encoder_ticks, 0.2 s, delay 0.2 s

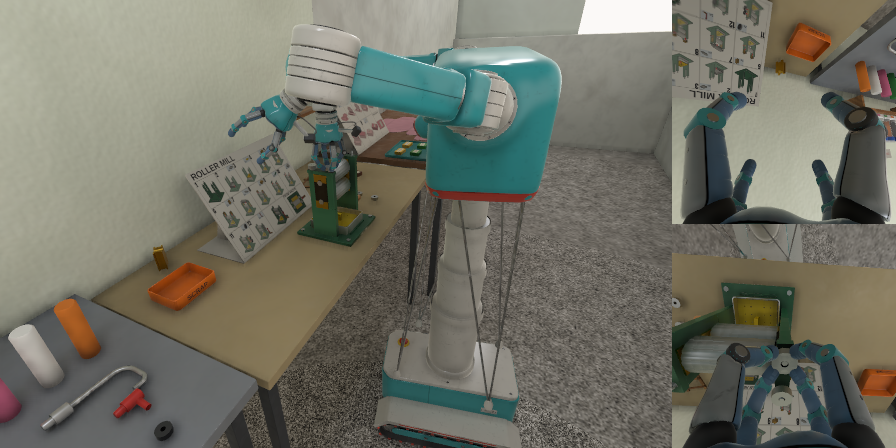R joints 91 17 -73 86 -91 89 -129, 401 42 249, 1 0 -100, 81 59 1, 21, tips 0 -17 121, 18 0 122, 0 17 122, -16 0 122. L joints 97 68 -84 126 -128 80 -130, 523 240 381, 76 13 -63, -56 62 -55, 103, tips 0 59 123, 59 0 123, 0 -58 124, -59 0 123. Torso joints 489. Base. Camera 98 994 619, 26 -83 -49, -96 -26 -6
3079,2239,1215,3031,1016,3066,582,21,0,-17,121,18,0,122,0,17,122,-16,0,122,3155,2824,1089,3480,597,2957,571,103,0,59,123,59,0,123,0,-58,124,-59,0,123,489,0,0,2048

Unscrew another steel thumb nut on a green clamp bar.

3082,2241,1211,3034,1017,3062,195,8,0,-16,122,17,0,122,0,16,122,-15,0,122,3155,2824,1089,3479,597,2957,571,104,0,59,123,59,0,124,0,-58,124,-59,0,124,489,0,0,2048
